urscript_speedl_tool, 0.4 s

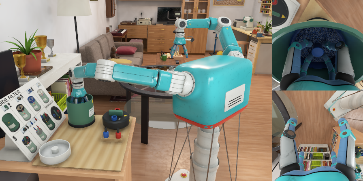R 304 366 1581, 0 100 0, -77 0 -64, 126, tips 0 -73 123, 72 0 123, 0 72 123, -72 0 123. L -329 583 1177, 0 100 0, 17 0 98, 41, tips 0 27 123, 27 0 123, 0 -27 123, -28 0 123. Base. Camera 685, 0 38 93, 100 0 0

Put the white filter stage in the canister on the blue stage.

speedl(in_tool([0.000, 0.000, 0.000, 0.00, 0.00, 0.00]), a=5) # right
rq_move(0) # right
set_thumb([0.000, 0.000, 0.000]) # right
set_index([0.000, 0.000, 0.000]) # right
set_middle([0.000, 0.000, 0.000]) # right
set_ring([0.000, 0.000, 0.000]) # right
speedl(in_tool([0.000, -0.001, -0.115, 0.00, 0.00, 0.00]), a=5) # left
rq_move(171) # left
set_thumb([0.000, 0.000, 0.003]) # left
set_index([0.000, 0.000, 0.000]) # left
set_middle([0.000, 0.000, 0.000]) # left
set_ring([0.000, 0.000, 0.000]) # left
set_base([0.000, 0.000, 0.000])
